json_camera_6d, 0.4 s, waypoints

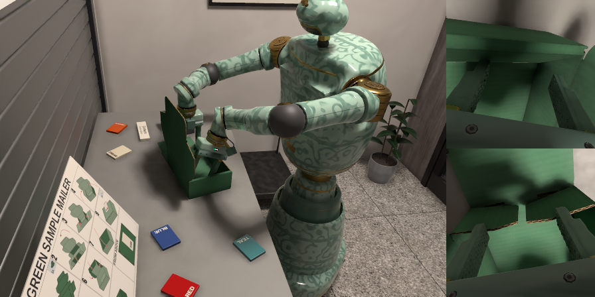R -136 -24 1352, -5 85 53, 90 -19 39, 74. L -74 85 1218, -38 88 29, -82 -18 -54, 66. Base. Camera 790, 5 -84 -53
{"right": {"position": [-0.136, -0.024, 1.352], "rotation": [-0.431, -0.498, 0.752, 0.901, -0.192, 0.389], "gripper": 0.074}, "left": {"position": [-0.074, 0.085, 1.218], "rotation": [0.418, 0.447, -0.791, -0.824, -0.179, -0.537], "gripper": 0.066}, "base": [0.000, 0.000, 0.000]}

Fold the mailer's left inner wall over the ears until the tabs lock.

{"right": {"position": [-0.136, -0.014, 1.361], "rotation": [-0.430, -0.504, 0.749, 0.902, -0.199, 0.384], "gripper": 0.075}, "left": {"position": [-0.069, 0.115, 1.241], "rotation": [0.412, 0.451, -0.792, -0.887, 0.000, -0.462], "gripper": 0.066}, "base": [0.000, 0.000, 0.000]}
